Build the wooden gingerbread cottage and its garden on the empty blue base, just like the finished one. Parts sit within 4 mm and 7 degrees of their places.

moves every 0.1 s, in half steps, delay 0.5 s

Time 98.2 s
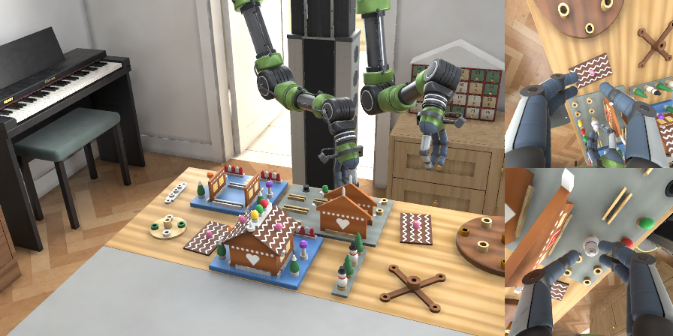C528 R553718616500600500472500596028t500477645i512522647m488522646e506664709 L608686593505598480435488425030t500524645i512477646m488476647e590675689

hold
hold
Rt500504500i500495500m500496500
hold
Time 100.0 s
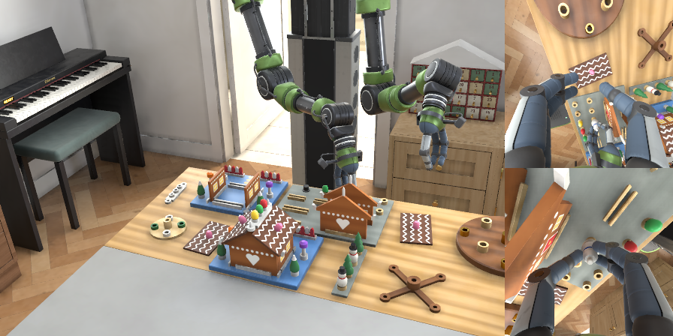C528 R553720617500600500472500596013t500485645i512513646m488516646e505664709 L608686593505598480435488425030t500524645i512477646m488476647e590675689

R396448559500530500500
R387462565502530500500
R382472566502528502500
R380480568502528502500
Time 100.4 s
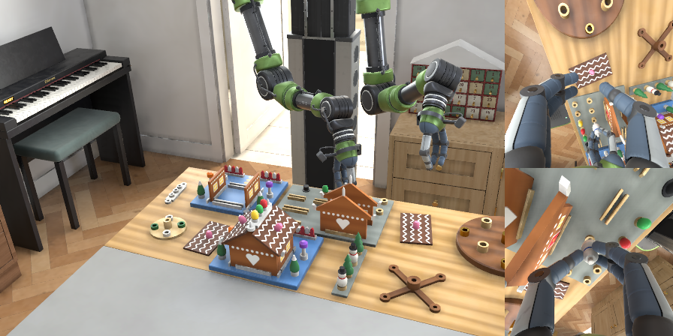C528 R550712618500600500478500597013t500485644i512513646m488516646e504666712 L608686593505598480435488425030t500524645i512477646m488476647e590675689

R380488568502526502500
R378492570500526500500
R380496570500526500500
R380500570500526500500
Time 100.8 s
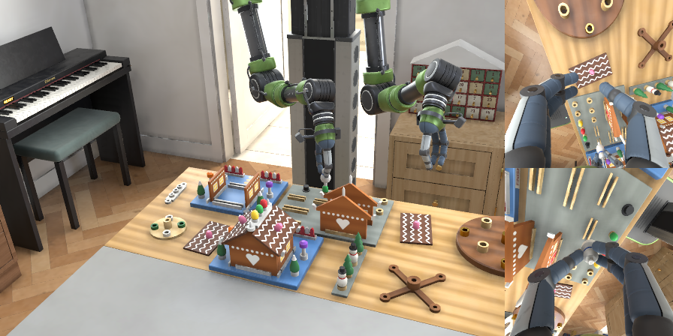C528 R531703629501600499497501600013t500485644i512513646m488516646e495672722 L607686594505598480435488425030t500524645i512477646m488476647e590675689

R380502568502526502500
R380506568502524502500
R380508568502524502500
R380512568500526500500
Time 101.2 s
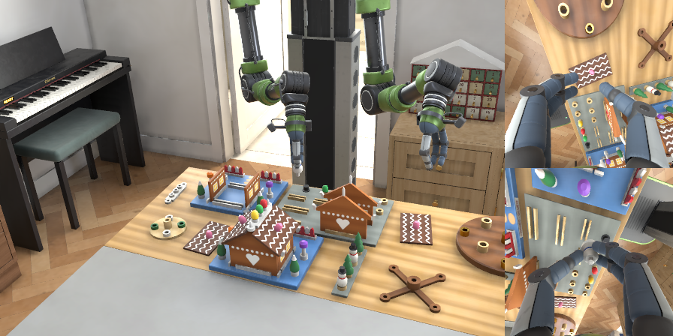C528 R513701638501600499511500599013t500485644i512513646m488516646e487675735 L608686593505598480435488425030t500524645i512477646m488476647e590675689

R382516566500528500500
R382520566500528502500
R387528565500528502500
R394536560500530502500
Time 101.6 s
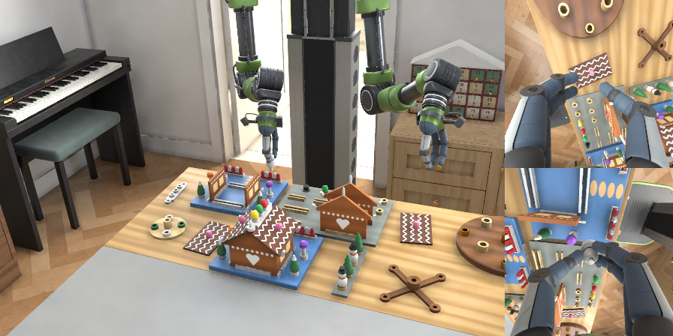C528 R490702651501600500527500596013t500485644i512513646m488516646e483677748 L608686593505598480435488425030t500524645i512477646m488476647e590675689

R416542550500528502500
R443544533502522502500
R470534519502514502500
R488520508
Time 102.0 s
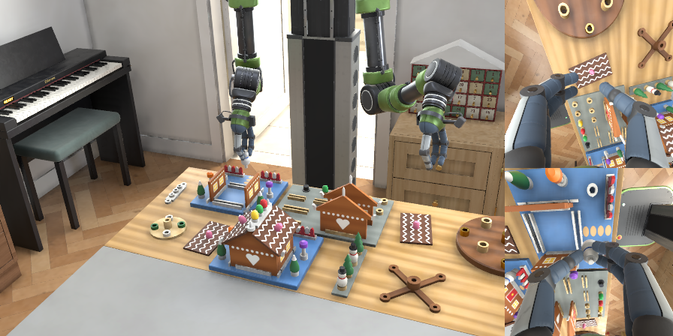C528 R472705661501600500541500591013t500485644i512513646m488516646e483676760 L607686594505598480435488425030t500524645i512477646m488476647e590675689

hold
hold
hold
hold
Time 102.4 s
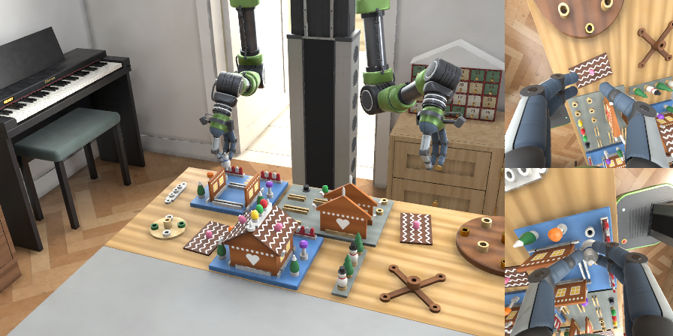C528 R459712668501600500554500584013t500485644i512513646m488516646e486675766 L607686594505598480435488425030t500524645i512477646m488476647e590675689

hold
hold
R500500500
hold
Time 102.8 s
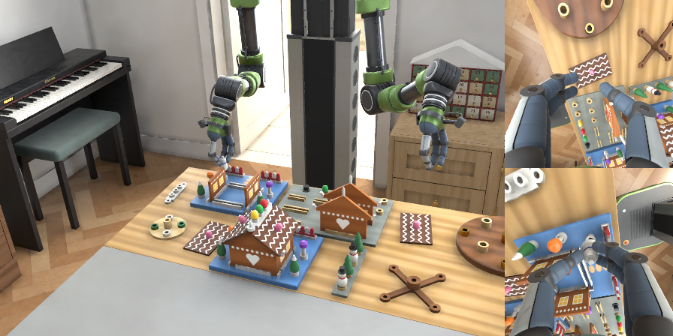C528 R458714669500600500556500583013t500485644i512513646m488516646e486675766 L607686594505598480435488425030t500524645i512477646m488476647e590675689

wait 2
R499506504499502496500
R499512506497502493500
R499518506
R499522506
R501524504
R500522502
R500516502
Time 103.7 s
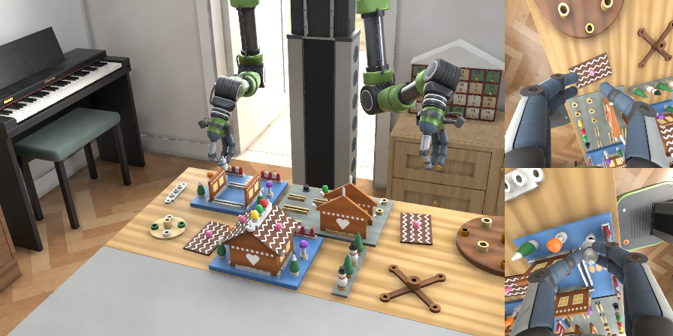C528 R458714669502600499556499583013t500485644i512513646m488516646e487675766 L607686594505598480435488425030t500524645i512477646m488476647e590675689

hold
hold
Rt500508497m500490496
hold
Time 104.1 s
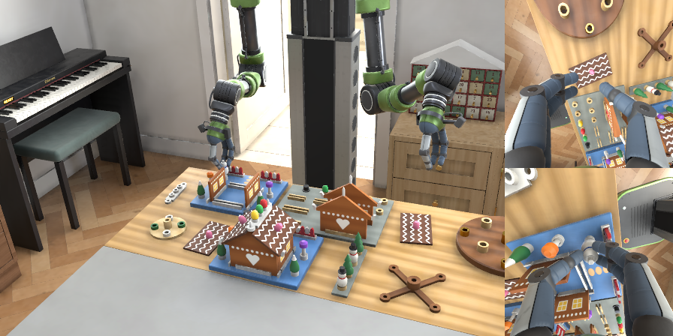C528 R458718669503600499556499583013t500485644i512513646m488516646e487675767 L607686594505598480435488425030t500524645i512477646m488476647e590675689

hold
Rt500504499i500496499m500495499
R500498502t500501500i500501500m500500501
R500496502t500499500i500502500m500502500
R500494502t500497500i500503500m500503500
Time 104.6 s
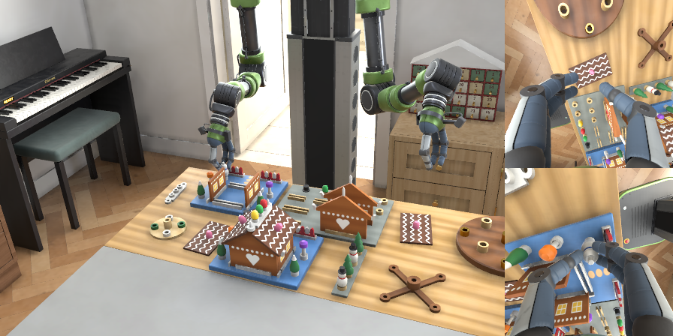C528 R458719669503600499556499583012t500485644i512513646m488516646e487675767 L607686594505598480435488425030t500524645i512477646m488476647e590675689

R500482502t500496500i500503500m500504500
R504466501t500495500i500507500m500504500
R524450492i500506500
R550442484
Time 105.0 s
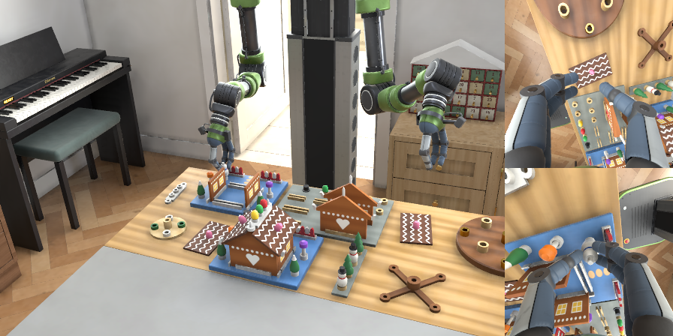C528 R458719669503600499556499583014t500484645i512514646m488517647e487675767 L607686594505598480435488425030t500524645i512477646m488476647e590675689

R582450474
R604464466t500499501
R617482460502498500500
R621492459
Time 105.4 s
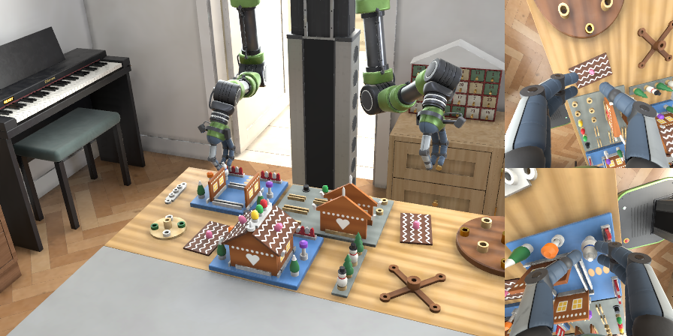C528 R458716669503600499556499583024t500479645i512519646m488521647e487675767 L607686594505598480435488425030t500524645i512477646m488476647e590675689

R623500457
R623506457500500500500
R623512459
R623518459
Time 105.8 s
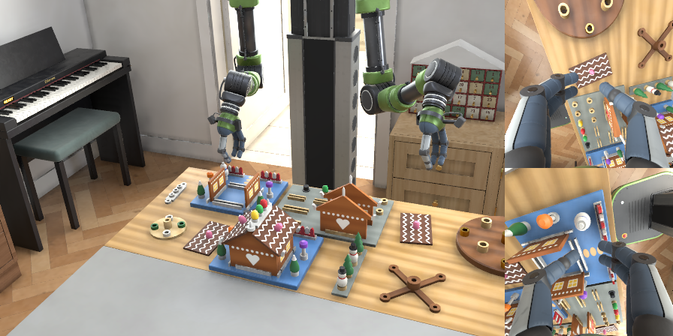C528 R472708664502600499556500583027t500477645i512522646m488522647e483676761 L607686594505598480435488425030t500524645i512477646m488476647e590675689

R621524461500500500500
R619530460
R608538464
R595546468500500500500
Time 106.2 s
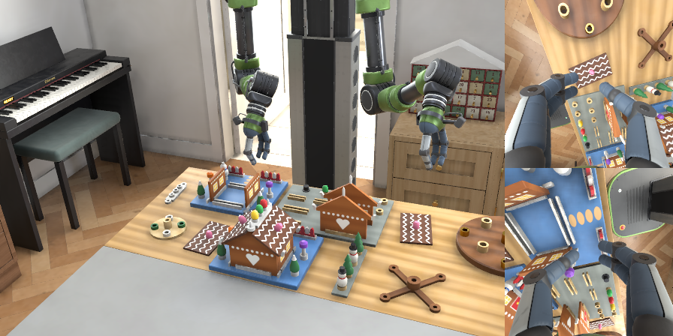C528 R493708656501600500556499583028t500477646i512522646m488522647e482677750 L607686593505598480435488425030t500524645i512477646m488476647e590675689

R565548479
R539544489
R515530497
hold
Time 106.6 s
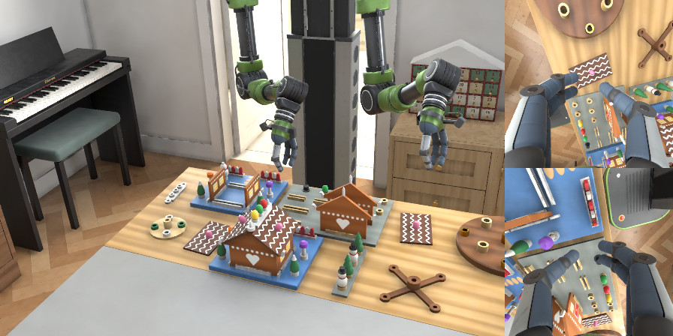C528 R516714648501600500556499583028t500477646i512522646m488522647e488676739 L608686593505598480435488425030t500524645i512477646m488476647e590675689

hold
hold
R497514504t500503500i500497500m500497500
R497528504500500502500t500504498i500498499m500497499
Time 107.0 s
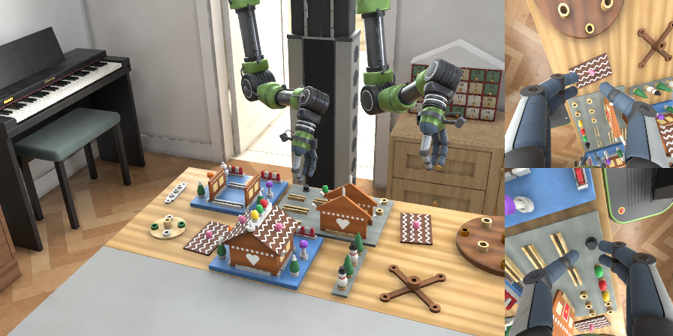C528 R525721645500600500556500583028t500477646i512522646m488522647e492675734 L608686593505598480435488425030t500524645i512477646m488476647e590675689

R497538506t500502500i500498500m500498500
R497536504t500504499i500498500m500498499
R497526504t500500501i500499501m500500501
hold
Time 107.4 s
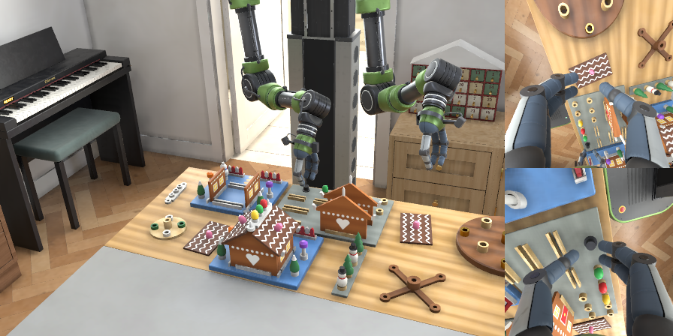C528 R525722645501600500556500583028t500477646i512522646m488522647e492675734 L608686594505598480435488425030t500524645i512477646m488476647e590675689

hold
Rt500499500
hold
hold
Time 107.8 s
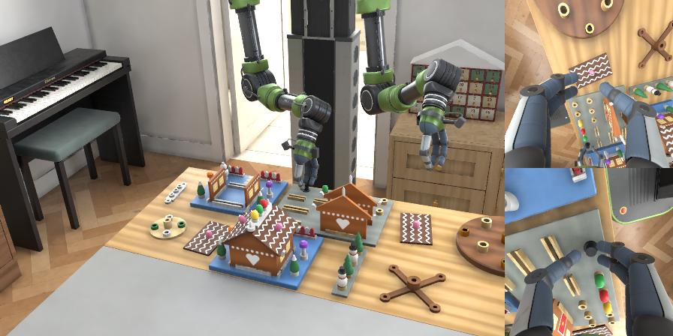C528 R525729646500600500556500583021t500481645i512519646m488519646e491675735 L608686593505598480435488425030t500524645i512477646m488476647e590675689

Rt500506500i500494500m500493500
Rt500505500
Rt500505500i500494500m500493500
Rt500506500i500494500m500493499
Ri500494500m500493499
Rt500501499i500498499m500497499
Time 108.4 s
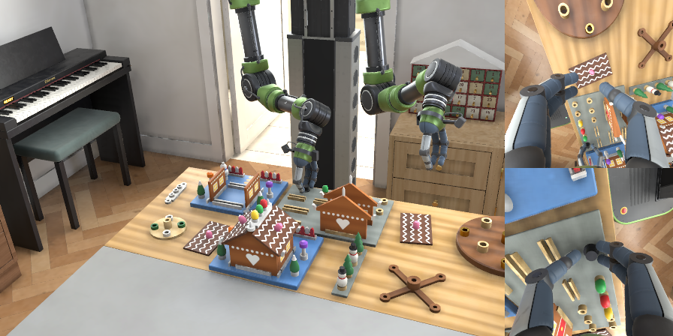C528 R524729646500600500556500583017t500482646i512516647m488517647e491675735 L608686593505598480435488425030t500524645i512477646m488476647e590675689

Rt500504498i500496498m500495498
Rt500508496i500495497m500493497
Rt500510496i500494497m500492497
hold
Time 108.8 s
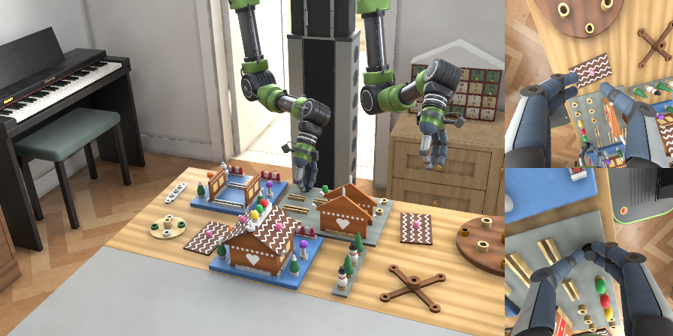C528 R524729646500600500556500583009t500486646i512512648m488512648e491675735 L608686593505598480435488425030t500524645i512477646m488476647e590675689

R498492502m500492496
R495478503t500508497m500491496
R480460509500500498500
R456444517
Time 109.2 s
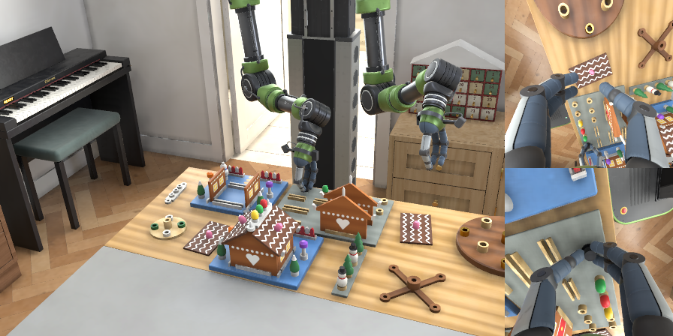C528 R524729646500600500556500583008t500487645i512511646m488512647e491675735 L608686593505598480435488425030t500524645i512477646m488476647e590675689

R430438526502500498500
R409438534502500498500
R396442538504500499500
R389448541504500499500
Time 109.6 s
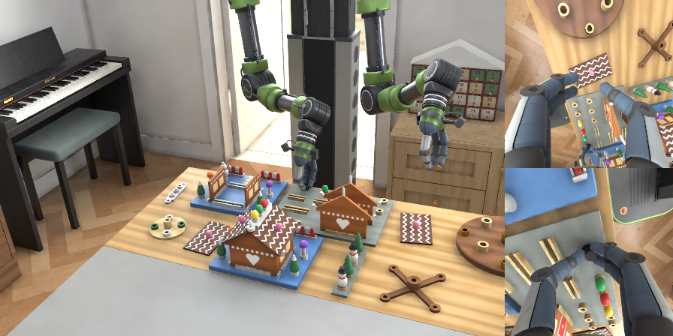C528 R524726646500600500556500583007t500487645i512510646m488512647e491675736 L608686593505598480435488425030t500524645i512477646m488476647e590675689

R385452542504500499500
R385458542502500498500
R383462542502500498500
R383468542502500498500
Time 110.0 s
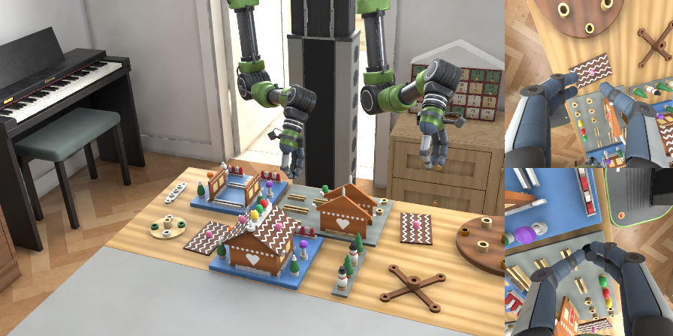C528 R510716651501600502556498583007t500487645i512510646m488512647e486676742 L608686594505598480435488425030t500524645i512477646m488476647e590675689

R380472544
R380478544504500501500
R383488542504500499500
R389502541
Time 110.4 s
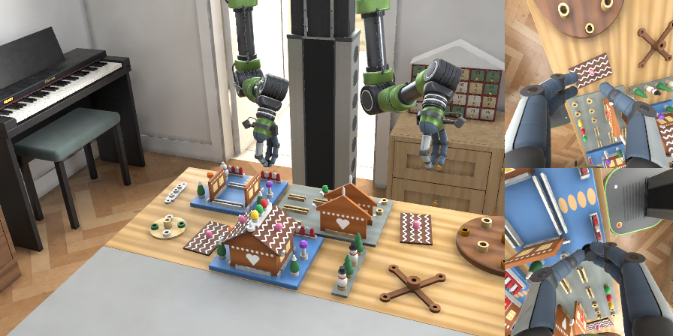C528 R491709657503600504556495583007t500487645i512510646m488512647e482677751 L608686593505598480435488425030t500524645i512477646m488476647e590675689

R411516533
R441528522502500500500
R471528513
R489518506
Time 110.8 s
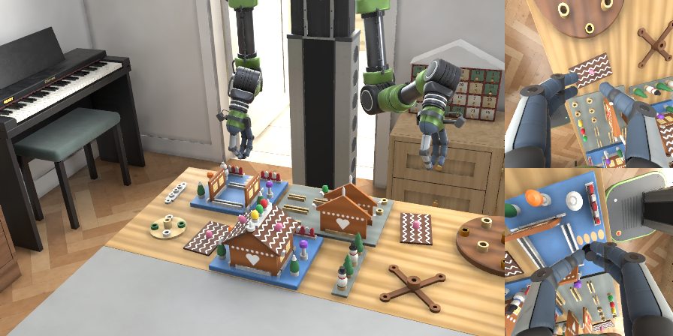C528 R470705664504600505556493583007t500487645i512510646m488512647e483676757 L608686594505598480435488425030t500524645i512477646m488476647e590675689

hold
hold
R500500502
hold
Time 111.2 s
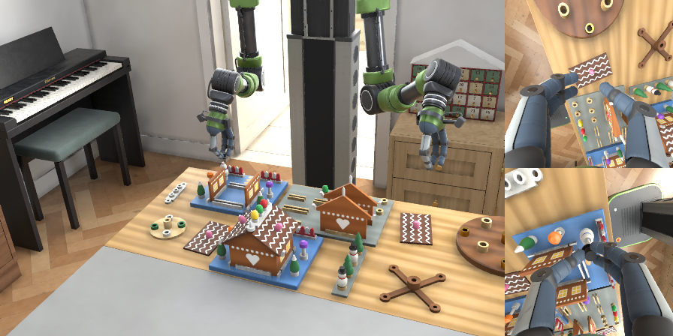C528 R458708668505600507555492583007t500487645i512510646m488512647e485676760 L607686594505598480435488425030t500524645i512477646m488476647e590675689

hold
R500506502506500503500
R502510502509500506500
R502514502
R502516502
R499518504
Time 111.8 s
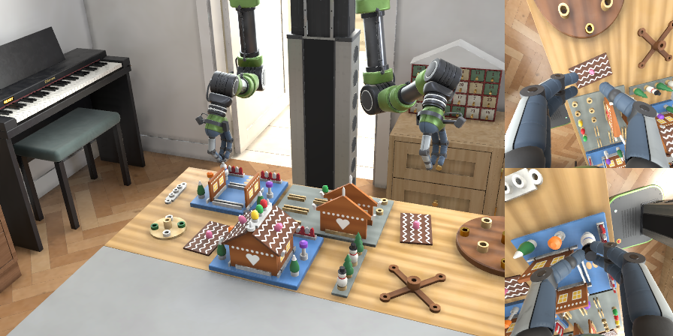C528 R458710669505600507555492583007t500487645i512510646m488512647e485676760 L607686594505598480435488425030t500524645i512477646m488476647e590675689

R500516502
R500510502
hold
R500502502i500496499m500490495
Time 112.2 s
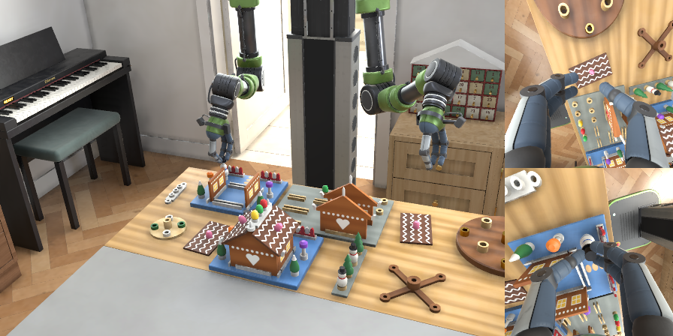C528 R458712669502599511556490582007t500487645i512510646m488512647e485676759 L607686593505598480435488425030t500524645i512477646m488476647e590675689

hold
hold
Rt500504499i500498499m500495498
R500498502t500499500i500499500m500500501
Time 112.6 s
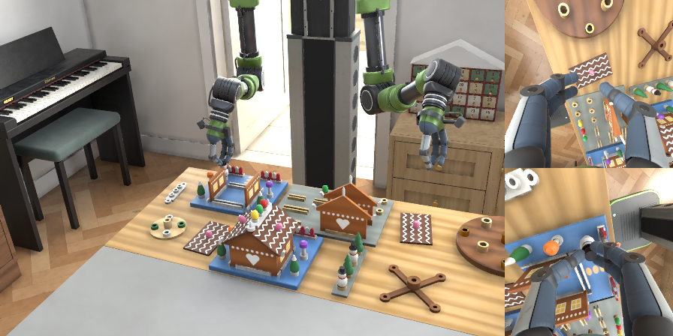C528 R458714669502599511556490582007t500487645i512510646m488512647e485676759 L607686594505598480435488425030t500524645i512477646m488476647e590675689

Rt500498500i500501500m500501500
R500494502t500497500i500503500m500503500
R500478500t500497500i500504500m500504500
R507460497498500498500t500495500i500507500m500507500
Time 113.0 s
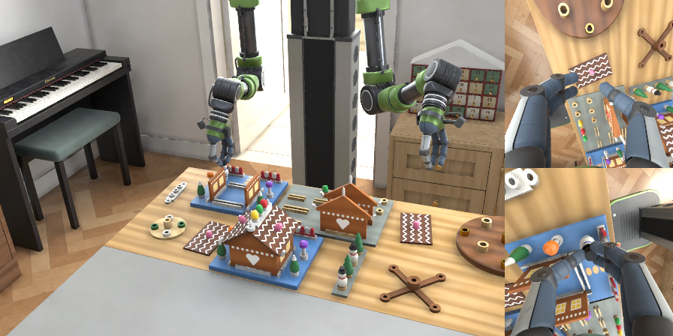C528 R458714669502599511556490582007t500487645i512511646m488512647e485676759 L608686594505598480435488425030t500524645i512477646m488476647e590675689

R530446479496498497500m500505499
R558440460493496495500m500503499
R584442440491494494500
R600446430491494492500
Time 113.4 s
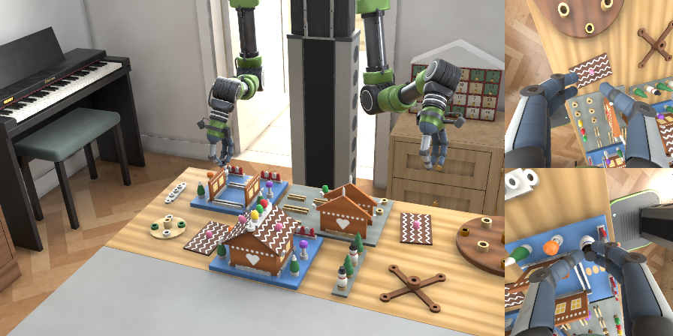C528 R458713669502599511556490582013t500484645i512513647m488515647e485676759 L607686593505598480435488425030t500524645i512477646m488476647e590675689

R607452426493494493500
R609456424493496493500
R609460422493496493500
R611464422491496492500
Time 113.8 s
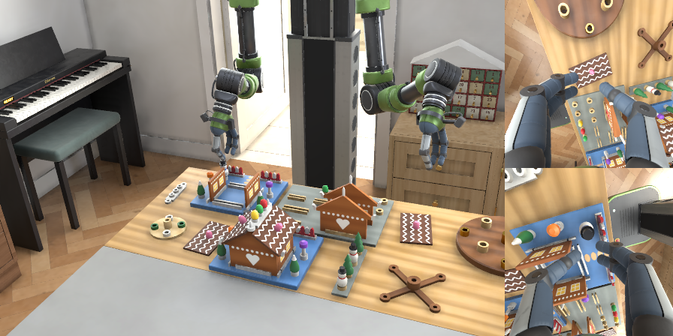C528 R466704663504600508554491584022t500480645i512519647m488519646e483677754 L607686594505598480435488425030t500524645i512477646m488476647e590675689

R611466422491494492500
R611468422493494493500
R611470422493496493500
R612474420493496493500
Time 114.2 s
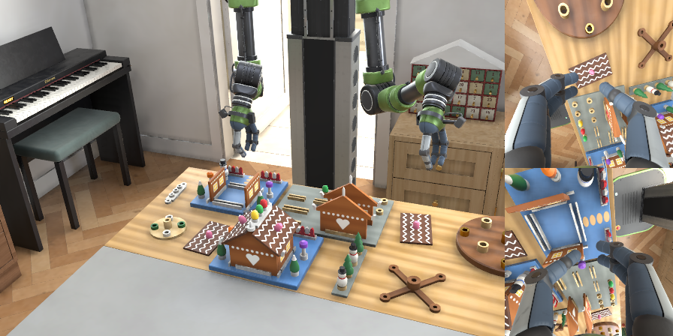C528 R484696649507600504551493586022t500480645i512519647m488519646e483676740 L607686593505598480435488425030t500524645i512477646m488476647e590675689

R612476420491496492500
R610476420491496492500
R612478420491496492500
R612480420491496492500
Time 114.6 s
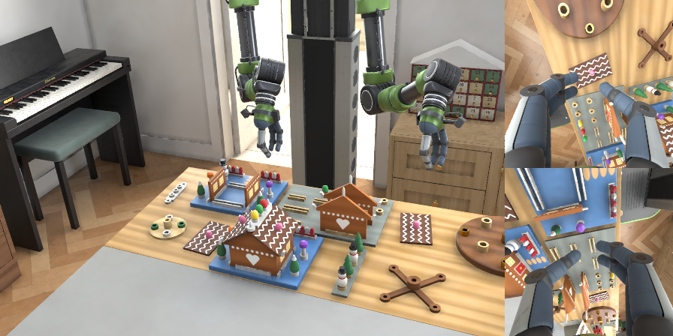C528 R504691636511599500548494587022t500480645i512519647m488519646e488673726 L608686593505598480435488425030t500524645i512477646m488476647e590675689

R612486420493494493500
R611490422492494490500
R607498424492494490500
R600508430492496490500
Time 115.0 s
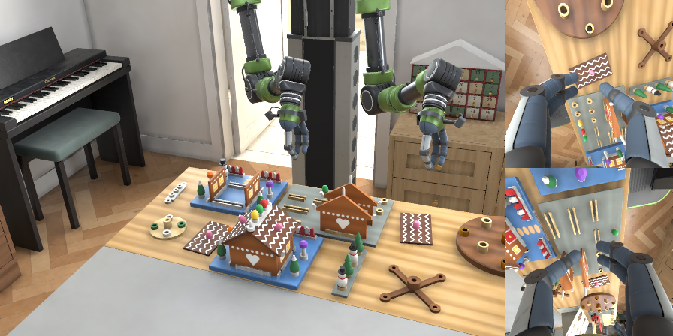C528 R523687621515599497546496589023t500480645i512519647m488519646e496668713 L608686593505598480435488425030t500524645i512477646m488476647e590675689

R574520448491496492500
R546528468493496495500
R521524487
R507512497496498497500
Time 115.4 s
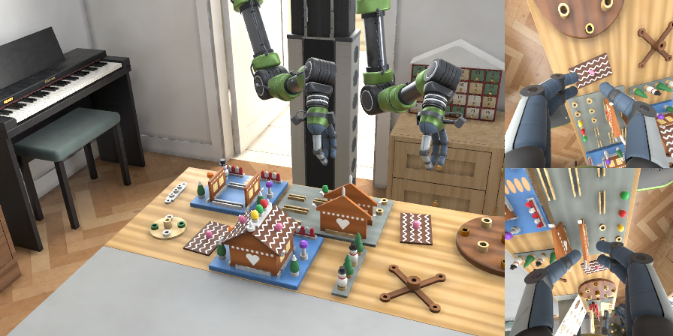C528 R542686607519598493543497590023t500480645i512519647m488519646e505660701 L608686593505598480435488425030t500524645i512477646m488476647e590675689

hold
hold
R498500502
hold
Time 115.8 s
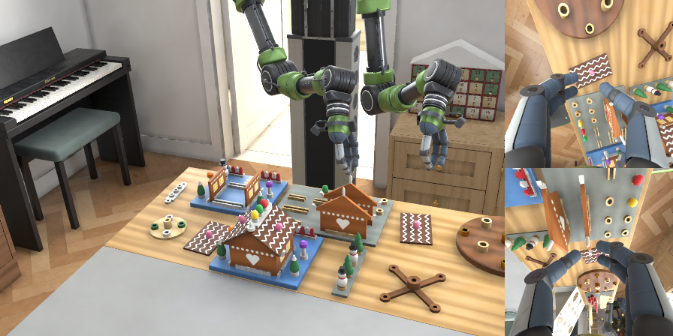C528 R553689600523597491541499591023t500480645i512519647m488519646e509655697 L608686593505598480435488425030t500524645i512477646m488476647e590675689

R498508502t500502500i500498500m500499500
R498522502t500505499i500496499m500496499
R497546504t500502500i500499500m500499500
R495568503500502500500t500499500
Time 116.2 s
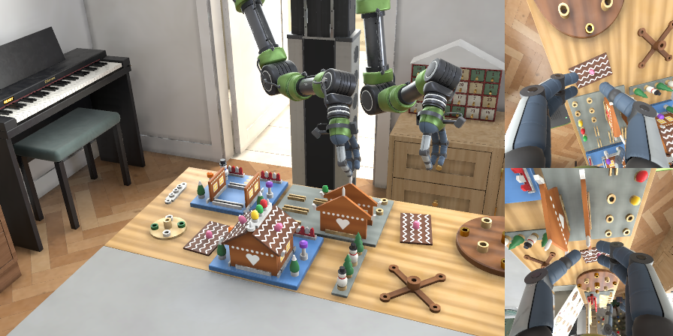C528 R553690600524597490540500591023t500480645i512519647m488519646e509656697 L608686594505598480435488425030t500524645i512477646m488476647e590675689

R497574504
R497564504i500501500
R500544502498500500500
hold
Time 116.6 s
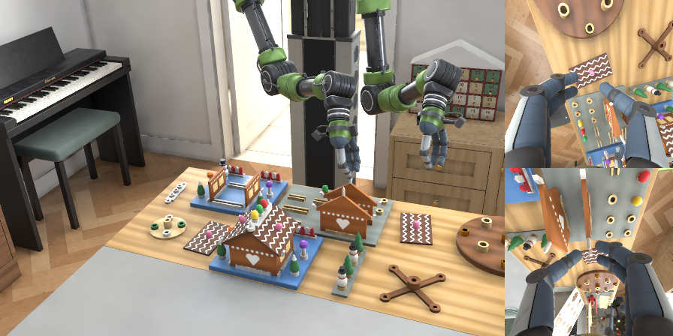C528 R553694599524597490541500591017t500483645i512517646m488517646e509656697 L608686593505598480435488425030t500524645i512477646m488476647e590675689

hold
hold
hold
hold
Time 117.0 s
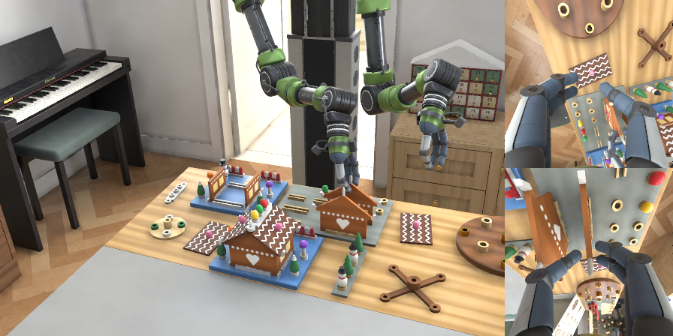C528 R553705599523597490541500591020t500481645i512518646m488518646e508657699 L608686593505598480435488425030t500524645i512477646m488476647e590675689

hold
R497496504
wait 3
Rt500503500i500496500m500496500
Rt500504500
